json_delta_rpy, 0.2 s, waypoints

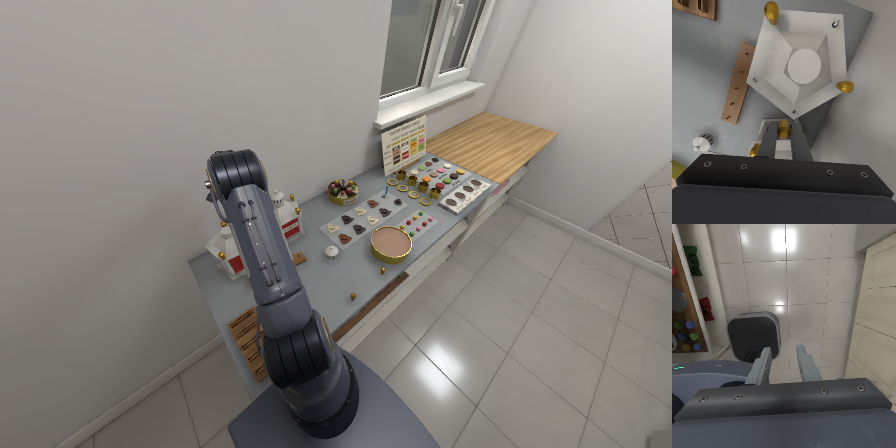R 301 -309 314, 0 0 -100, 0 -100 0, 35. L 191 731 210, 0 -1 -100, -15 99 -1, 18. Base. Head 47 46. Camera 26 60 796, 47 51 -72, 74 -68 0

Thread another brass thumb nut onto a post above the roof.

{"right": {"position": {"x": 0.0, "y": 0.5, "z": 0.1}, "rotation": {"roll": 0.0, "pitch": 0.1, "yaw": 0.0}}, "left": {"position": {"x": -8.8, "y": 23.3, "z": -11.2}, "rotation": {"roll": 0.3, "pitch": -0.3, "yaw": 17.0}, "grip": 0.13}, "base": {"forward": -0.2, "left": 0.1, "turn_left": 0.0}, "head": {"pan": -0.1, "tilt": 0.0}}
